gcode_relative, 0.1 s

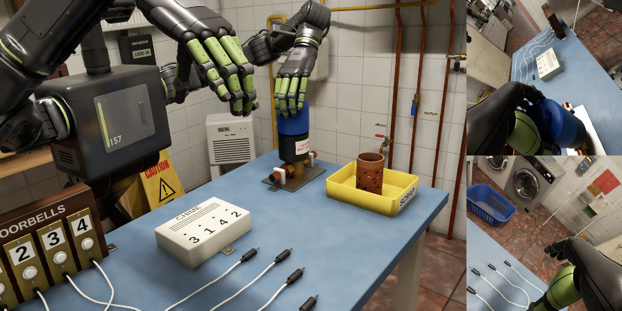R 578 -202 322, 0 0 -100, 100 0 0, 96, tips 15 -12 123, 21 106 124, 4 106 125, -13 107 122, -28 104 102. L 455 222 190, 0 0 -100, -3 100 0, 77, tips 12 -2 124, 21 -94 125, 4 -94 125, -13 -87 122, -27 -85 111. Base. Camera 888 -551 430, -58 72 -38, 80 60 -9

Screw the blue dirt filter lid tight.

T2 G91 G1 X0.0 Y0.0 Z0.0 A0.0 B0.0 C0.0 S93.3
T2 M100 (thumb) 0.9 5.9 -0.5
T2 M100 (index) 0.0 -3.7 0.0
T2 M100 (middle) -0.1 -5.6 0.0
T2 M100 (ring) 0.3 -7.6 0.0
T2 M100 (little) -0.2 -5.9 -2.7
